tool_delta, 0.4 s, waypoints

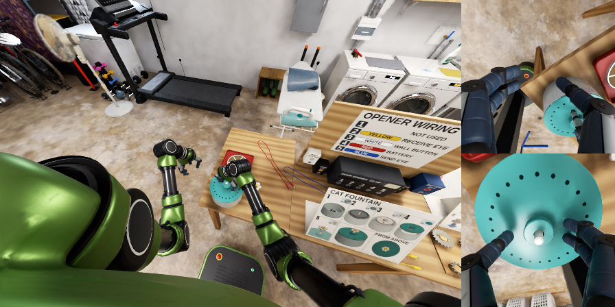R -23 783 378, 0 100 0, 88 0 -47, 69, tips 0 -44 145, 12 42 146, -12 43 146. L -216 733 445, 0 100 0, 85 0 53, 49, tips 0 34 145, 12 -32 146, -12 -32 147. Base. Camera 896, 0 80 60, 100 0 0

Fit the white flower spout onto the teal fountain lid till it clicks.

R520526464500500500501t500500500i500500500m500501500 L500500500500500500501t500501500i500499500m500500500 B500500500
